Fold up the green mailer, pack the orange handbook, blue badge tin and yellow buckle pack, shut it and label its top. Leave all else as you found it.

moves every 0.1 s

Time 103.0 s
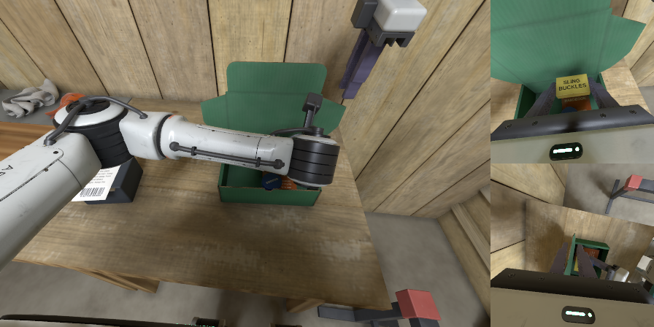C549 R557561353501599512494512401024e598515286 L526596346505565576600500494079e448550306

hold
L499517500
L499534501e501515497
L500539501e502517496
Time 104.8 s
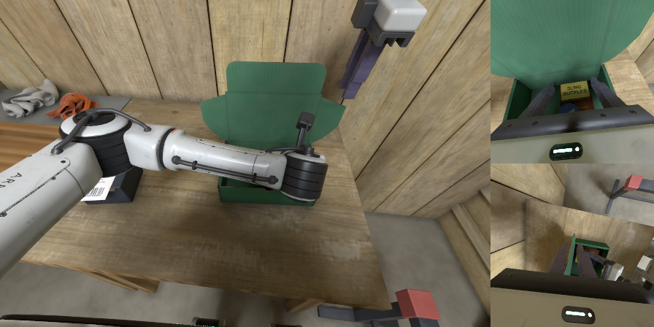C549 R557561353501599512494512401024e598515286 L524603345506566575600502491089e446553306

L473479487493514511500
L473479487493514511494
L473479486493514511500
L472479486493514511494
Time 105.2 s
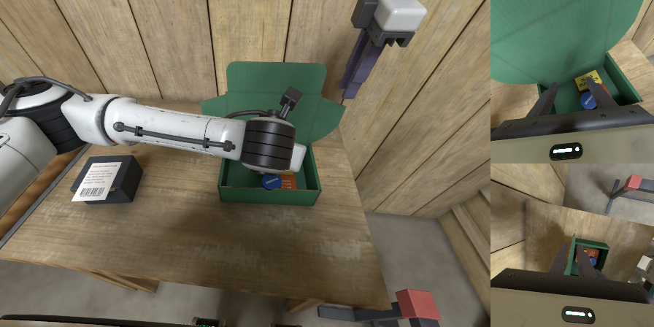C549 R557561353501599512494512401024e598515286 L512593339510574566594516469076e431543307

L472479486493514511500
L472480487493514512494
L472480486492514512500
L472479486492513511495e476478492
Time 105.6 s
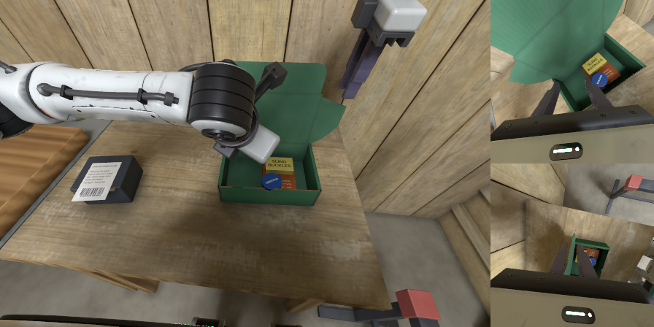C549 R557561353501599512494512401024e598515286 L500584333510582556581526447064e419534305

L472479487493513511500
L473479489493514511494
L475480493493514511500
L477482499493513511494
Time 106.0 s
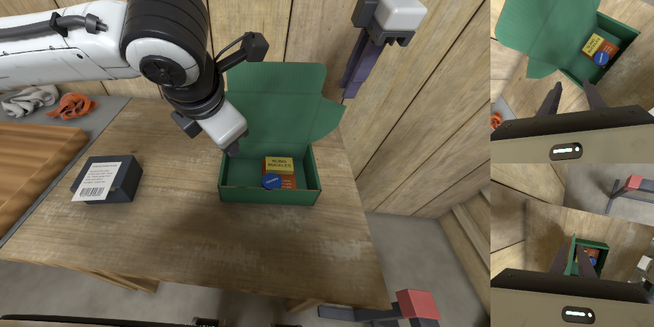C549 R557561353501599512494512401024e598515286 L489576329507588547566531431053e410527301

L481484504493514510500
L484485509492515509494
L487487516492516507500
L490488521493516506495
